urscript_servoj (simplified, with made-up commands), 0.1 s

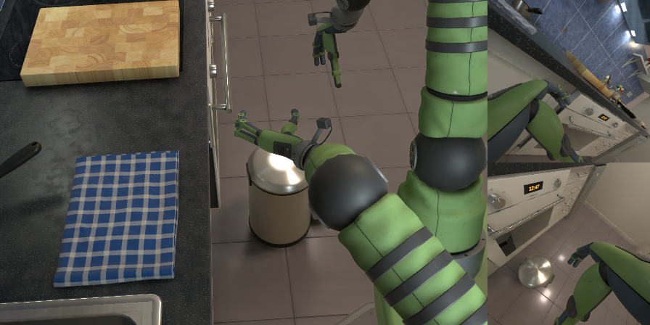R joints 99 1 23 127 -32 12 33, 171 -683 750, -4 25 -97, 14 -96 -26, 118, tips 15 -28 141, 23 110 144, 6 110 144. L joints -55 84 22 89 24 -63 40, 331 -550 742, 6 -96 -26, -100 -5 -2, 104, tips 15 19 143, 23 -100 144, 6 -100 144. Torso joints 296. Camera 427 351 1624, -2 -65 -76, -100 7 -2
right: servoj([1.7321, 0.0184, 0.4089, 2.2081, -0.5528, 0.2158, 0.5838])
right: rq_move(0)
right: set_thumb([0.015, -0.028, 0.141])
right: set_index([0.023, 0.110, 0.144])
right: set_middle([0.006, 0.110, 0.144])
left: servoj([-0.9662, 1.4595, 0.3793, 1.5468, 0.4134, -1.1049, 0.6897])
left: rq_move(30)
left: set_thumb([0.015, 0.019, 0.143])
left: set_index([0.023, -0.100, 0.144])
left: set_middle([0.006, -0.100, 0.144])
set_torso([0.296])

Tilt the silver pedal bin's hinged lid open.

right: servoj([1.7123, 0.0325, 0.3923, 2.2116, -0.6150, 0.2043, 0.6447])
left: servoj([-0.9666, 1.4709, 0.3748, 1.5412, 0.4068, -1.1079, 0.6967])
left: set_thumb([0.015, 0.020, 0.143])
set_torso([0.271])
